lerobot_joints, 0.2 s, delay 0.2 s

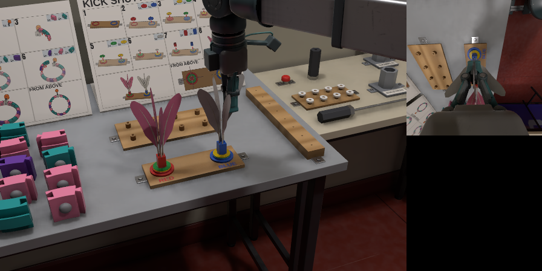R joints -25 87 124 122 -2 -88 -65, 690 288 136, 0 -4 -100, -100 0 0, 0. Torso joints 691. Base. Camera -84 603 585, 81 -26 -53, -33 -94 -3
{"j1.pos": -24.8, "j2.pos": 86.9, "j3.pos": 124.0, "j4.pos": 122.2, "j5.pos": -1.9, "j6.pos": -87.7, "j7.pos": -65.0, "grip.pos": 0, "t1.pos": 691.4, "forward.pos": 0.0, "left.pos": 0.0, "turn_left.pos": 0.0}

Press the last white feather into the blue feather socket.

{"j1.pos": -24.8, "j2.pos": 85.8, "j3.pos": 124.1, "j4.pos": 122.3, "j5.pos": -1.9, "j6.pos": -86.6, "j7.pos": -65.0, "grip.pos": 0, "t1.pos": 691.4, "forward.pos": -0.2, "left.pos": 0.0, "turn_left.pos": 0.0}
